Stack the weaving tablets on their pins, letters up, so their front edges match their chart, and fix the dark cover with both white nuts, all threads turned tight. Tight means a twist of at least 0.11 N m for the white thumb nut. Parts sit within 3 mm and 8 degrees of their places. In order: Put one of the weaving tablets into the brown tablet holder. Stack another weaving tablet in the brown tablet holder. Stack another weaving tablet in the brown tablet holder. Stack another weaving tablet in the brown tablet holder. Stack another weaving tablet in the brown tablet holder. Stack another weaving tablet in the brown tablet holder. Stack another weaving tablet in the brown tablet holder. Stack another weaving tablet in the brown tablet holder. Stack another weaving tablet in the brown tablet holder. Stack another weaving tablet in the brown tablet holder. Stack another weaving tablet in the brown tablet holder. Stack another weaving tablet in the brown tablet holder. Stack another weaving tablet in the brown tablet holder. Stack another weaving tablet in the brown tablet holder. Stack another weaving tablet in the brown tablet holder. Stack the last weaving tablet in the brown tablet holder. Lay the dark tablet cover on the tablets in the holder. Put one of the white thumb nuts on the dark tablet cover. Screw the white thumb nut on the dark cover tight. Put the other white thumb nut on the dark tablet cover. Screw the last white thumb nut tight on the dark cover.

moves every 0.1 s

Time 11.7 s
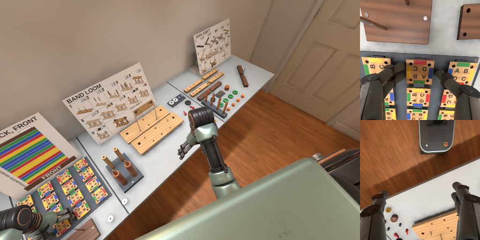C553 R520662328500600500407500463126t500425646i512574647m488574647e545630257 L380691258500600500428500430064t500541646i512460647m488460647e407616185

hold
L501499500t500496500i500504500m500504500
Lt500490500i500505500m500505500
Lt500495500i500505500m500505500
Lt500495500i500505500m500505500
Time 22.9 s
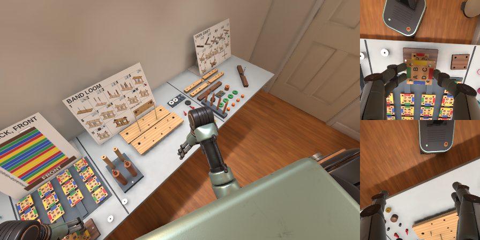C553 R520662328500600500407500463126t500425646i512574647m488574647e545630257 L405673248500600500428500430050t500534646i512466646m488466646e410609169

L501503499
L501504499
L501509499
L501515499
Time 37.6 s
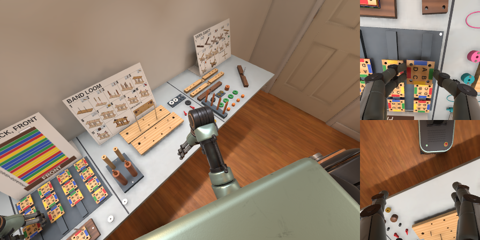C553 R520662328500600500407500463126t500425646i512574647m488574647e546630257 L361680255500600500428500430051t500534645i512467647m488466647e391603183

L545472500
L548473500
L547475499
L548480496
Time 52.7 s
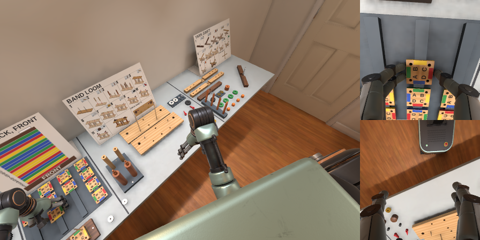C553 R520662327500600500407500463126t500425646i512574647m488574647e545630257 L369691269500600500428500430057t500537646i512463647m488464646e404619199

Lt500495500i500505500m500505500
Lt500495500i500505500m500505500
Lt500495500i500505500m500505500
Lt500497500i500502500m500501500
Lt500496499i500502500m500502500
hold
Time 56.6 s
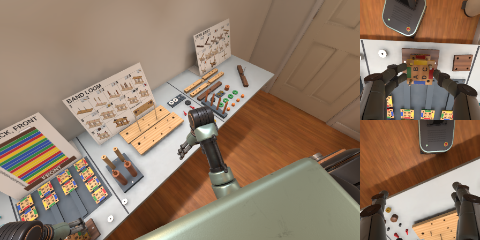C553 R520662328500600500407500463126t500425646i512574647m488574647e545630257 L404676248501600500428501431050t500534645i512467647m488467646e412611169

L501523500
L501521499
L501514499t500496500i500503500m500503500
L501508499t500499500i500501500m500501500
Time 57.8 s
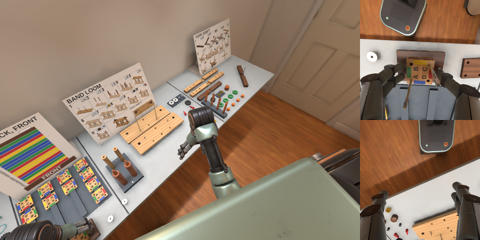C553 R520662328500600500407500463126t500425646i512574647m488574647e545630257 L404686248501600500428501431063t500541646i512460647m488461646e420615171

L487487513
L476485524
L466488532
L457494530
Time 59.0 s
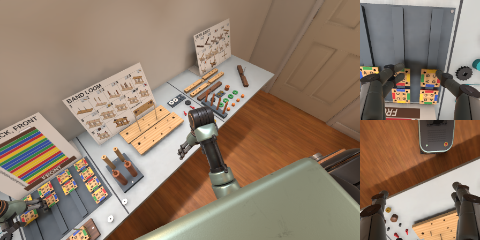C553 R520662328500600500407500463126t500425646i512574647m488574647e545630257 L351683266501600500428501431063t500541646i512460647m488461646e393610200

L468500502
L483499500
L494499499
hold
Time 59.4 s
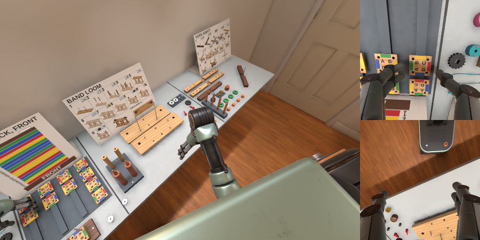C553 R520662327500600500407500463126t500425646i512574647m488574647e546630257 L342683267501600500428501431063t500541646i512460647m488461646e391609205

L502499500500499501500
L502498500
hold
L501499499
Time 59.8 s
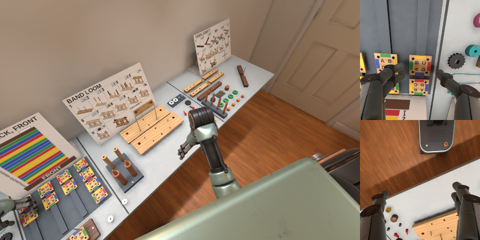C553 R520662327500600500407500463126t500425646i512574647m488574647e545630257 L342683267500600500428500430063t500541646i512460647m488461646e391609206

L501503499
L502508499
L502512499
L503514499
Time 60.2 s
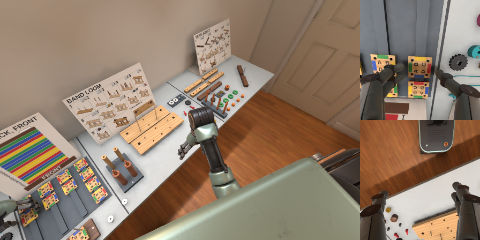C553 R520662327500600500407500463126t500425646i512574647m488574647e545630257 L342686267500600500428500430063t500541646i512460647m488461646e392610207

L502513500
L501510500
L501505499
L502501499
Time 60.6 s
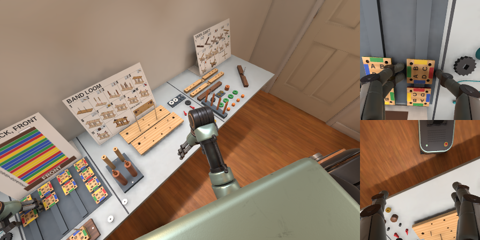C553 R520662327500600500407500463126t500425646i512574647m488574647e546630257 L342691267500600500428500430063t500541646i512460647m488461646e393611209

hold
Lt500497500i500503500m500502500
Lt500495500i500505500m500505500
Lt500495500
Lt500495500i500505500m500505500
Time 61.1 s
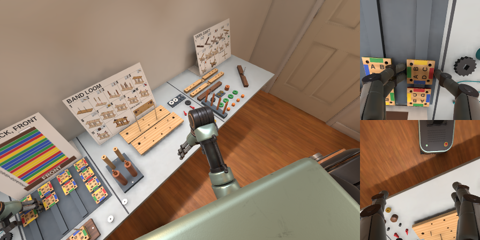C553 R520662327500600500407500463126t500425646i512574647m488574647e545630257 L342691267500600500428500430056t500537646i512464647m488464646e393611209

Lt500495500i500505500m500505500
Lt500495500i500505500m500505500
Lt500498500i500502500m500501500
Lt500496499i500502500m500502500
hold
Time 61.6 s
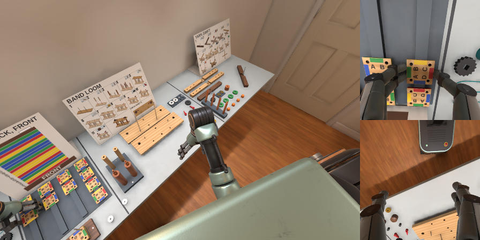C553 R520662327500600500407500463126t500425646i512574647m488574647e545630257 L343691267500600500428500430051t500534646i512466647m488466647e393611209

Lt500494499i500504499m500504499
Lt500495499
hold
hold
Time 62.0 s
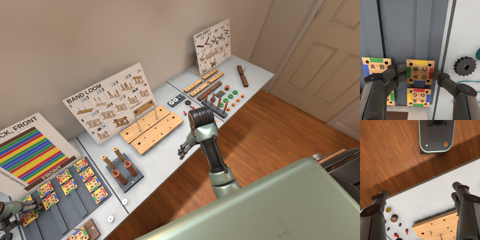C553 R520662327500600500407500463126t500425646i512574647m488574647e545630257 L343691267500600500428500430050t500534646i512467647m488467646e393611209

L503487499
L508476498
L521470495
L536471491
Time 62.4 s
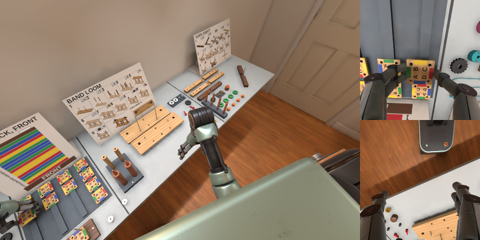C553 R520662327500600500407500463126t500425646i512574647m488574647e546630257 L348683266500600500428500430050t500534646i512467647m488467646e392610202

L546474489
L550477488
L550480489
L549480489
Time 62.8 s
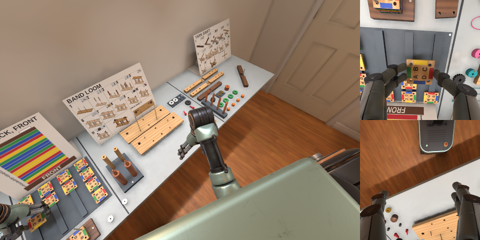C553 R520662328500600500407500463126t500425646i512574647m488574647e545630257 L367674261500600500428500430050t500534646i512467647m488467646e392606187

L548480490
L549481489
L551483486
L550488484
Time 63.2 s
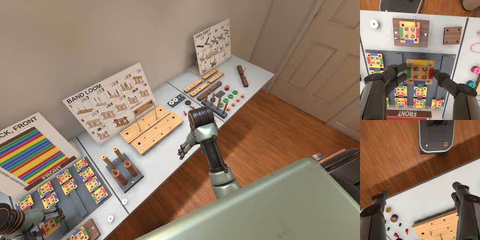C553 R520662328500600500407500463126t500425646i512574647m488574647e545630257 L387667256500600500428500430050t500534646i512467647m488467646e393602178

L548495481
L544502480
L534507483
L524509488
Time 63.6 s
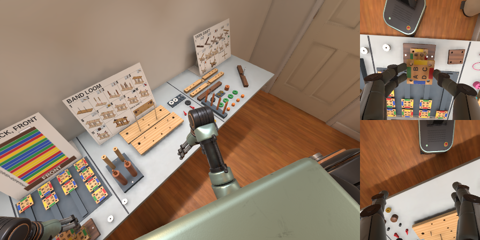C553 R520662328500600500407500463126t500425646i512574647m488574647e545630257 L402668249500600500429500430050t500534646i512467647m488467646e402604170

L512506493
hold
hold
hold
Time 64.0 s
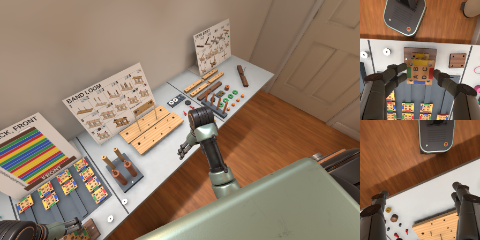C553 R520662328500600500407500463126t500425646i512574647m488574647e545630257 L404669248500600500428500430050t500534646i512467647m488467646e406606168

L501502500
L501504500
L502504500
L501504500
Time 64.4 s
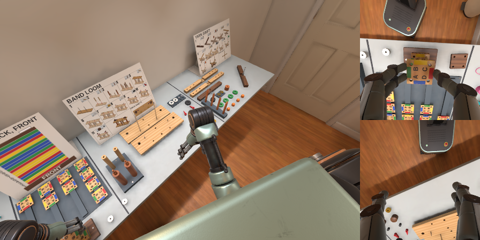C553 R520662328500600500407500463126t500425646i512574647m488574647e545630257 L404671248500600500428500430050t500534646i512467647m488467646e407608169

L501504500
L501504499
L501503499
L501503499
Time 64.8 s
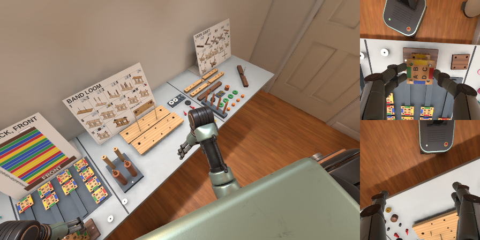C553 R520662328500600500407500463126t500425646i512574647m488574647e545630257 L404673248500600500429500430050t500534646i512467647m488467646e409609169

L501503500
L501504499
L501507499
L501511499
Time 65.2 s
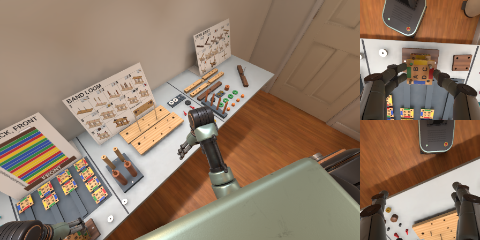C553 R520662328500600500407500463126t500425646i512574647m488574647e545630257 L404676248500600500428500430050t500534646i512467647m488467646e411610169

L501517500
L501520500
L501519499
L501513499t500496500i500503500m500503500
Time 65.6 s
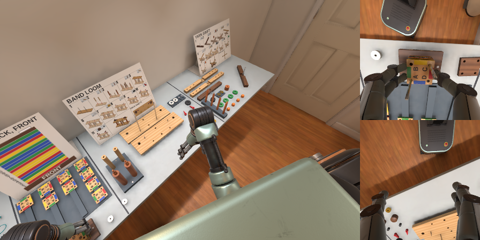C553 R520662328500600500407500463126t500425646i512574647m488574647e545630257 L404683248500600500429500430050t500534646i512467647m488467646e418614170

L501507499t500499500i500501500m500501500
Lt500501500i500499500m500499500
Lt500502500i500498500m500498500
Lt500503500i500496500m500496500
Lt500504500i500495500m500495500
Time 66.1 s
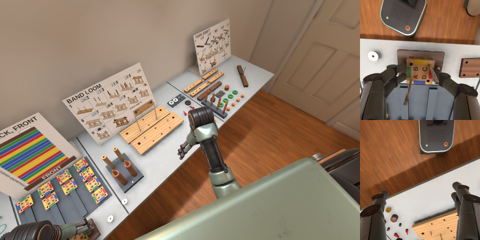C553 R520662328500600500407500463126t500425646i512574647m488574647e545630257 L404685248500600500428500430055t500536646i512465647m488465646e419615171

Lt500505500i500495500
Li500497500m500497500
L500499500
L494494506
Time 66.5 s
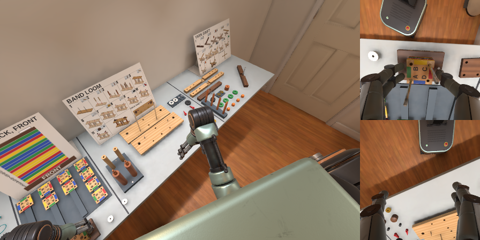C553 R520662328500600500407500463126t500425646i512574647m488574647e545630257 L404685248500600500428500430063t500541646i512461647m488461646e419615171

L487487514
L477485525
L469488534
L470494544
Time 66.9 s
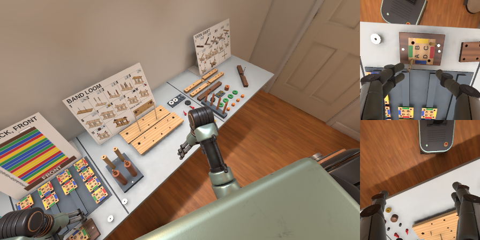C553 R520662328500600500407500463126t500425646i512574647m488574647e545630258 L396680257500600500429500430063t500541646i512460647m488461646e413617180

L478498550
L489502554
L495502554
L497503557
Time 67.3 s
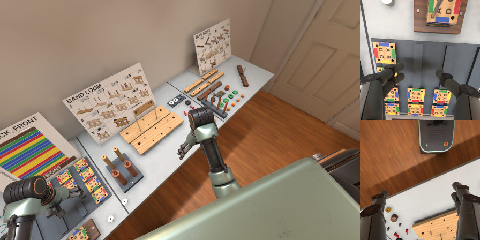C553 R520662328500600500407500463126t500425646i512574647m488574647e545630257 L389681279501600500429501430063t500541646i512460647m488460646e417625204

L497503556
L497503554
L496503553
L497502544
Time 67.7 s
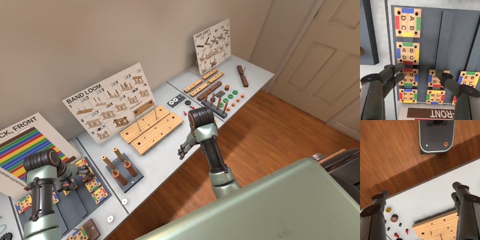C553 R520662327500600500407500463126t500425646i512574647m488574647e545630257 L388683301501600500428500430063t500541646i512460647m488460646e421624229

L498501533
L499500516
L500499505
hold
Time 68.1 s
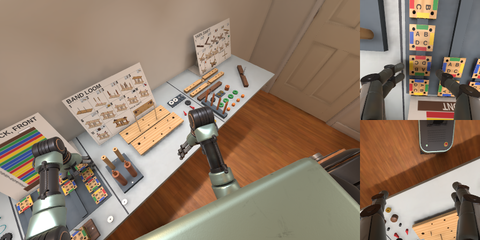C553 R520662327500600500407500463126t500425646i512574647m488574647e545630256 L387683310500600500428500430063t500541646i512460647m488460646e421621238

hold
hold
L500499500500501500500
L501501500
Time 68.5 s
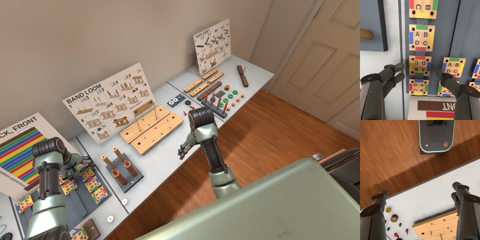C553 R520662327500600500407500463126t500425646i512574647m488574647e545630257 L387683311500600500428500430063t500541646i512460647m488460646e421621238

L501506499
L501511498
L501514498500499500500
L501513499
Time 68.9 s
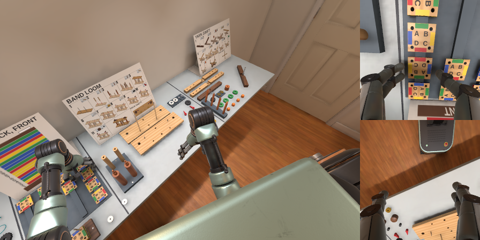C553 R520662327500600500407500463126t500425646i512574647m488574647e545630257 L387687310500600500428500431063t500541646i512460647m488460646e421621239

L501512499
L501508499
L501503500
hold
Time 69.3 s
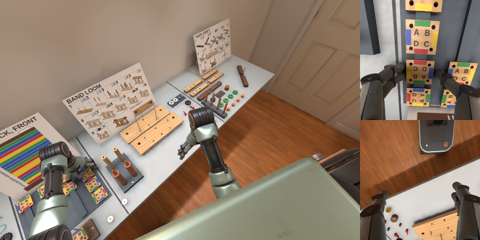C553 R520662327500600500407500463126t500425646i512574647m488574647e545630257 L387691310500600500428500430063t500541646i512460647m488460646e421621239

L501499499
Lt500495500i500505500m500505500
hold
Lt500495500i500505500m500505500
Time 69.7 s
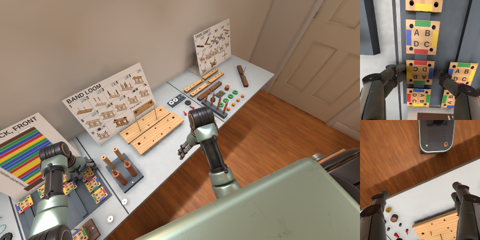C553 R520662327500600500407500463126t500425646i512574647m488574647e545630257 L387691310500600500428500430056t500537646i512464647m488464646e422621239

Lt500495500i500505500m500505500
Lt500495500i500505500m500505500
Lt500498500i500501500m500501500
Lt500496499i500503500m500502500
hold
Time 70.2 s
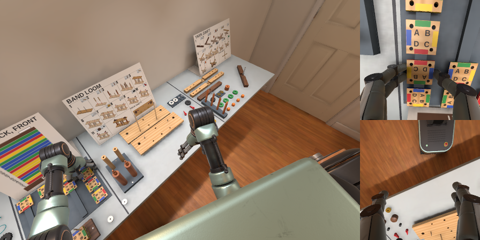C553 R520662327500600500407500463126t500425646i512574647m488574647e545630257 L387691310500600500428500430051t500535646i512466647m488466647e421621239

Lt500494499i500504499m500504499
Lt500495499
hold
hold
